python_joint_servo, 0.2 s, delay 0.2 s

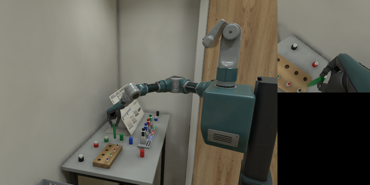R joints 85 34 -88 100 56 -68 57, 601 -13 161, 0 0 -100, 97 25 0, 2, tips 15 34 124, 17 58 126, 6 44 66, -9 41 58, -21 40 52. Torso joints 680. Base. Camera 1 799 617, 46 -85 -26, -88 -48 1
arm.servo_j([1.489, 0.589, -1.529, 1.746, 0.973, -1.192, 1.001])
arm.gripper.move(0.002)
arm.move_thumb(0.015, 0.034, 0.124)
arm.move_index(0.017, 0.058, 0.126)
arm.move_middle(0.006, 0.044, 0.066)
arm.move_ring(-0.009, 0.041, 0.058)
arm.move_little(-0.021, 0.040, 0.052)
torso.move(0.680)
base.move(0.000, 0.000, 0.000)

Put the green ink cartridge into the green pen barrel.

arm.servo_j([1.512, 0.852, -1.507, 1.867, 1.073, -1.145, 0.853])
arm.gripper.move(0.000)
arm.move_thumb(0.018, 0.049, 0.119)
arm.move_index(0.019, 0.043, 0.121)
arm.move_middle(0.006, 0.045, 0.063)
arm.move_ring(-0.010, 0.042, 0.056)
arm.move_little(-0.021, 0.041, 0.051)
torso.move(0.678)
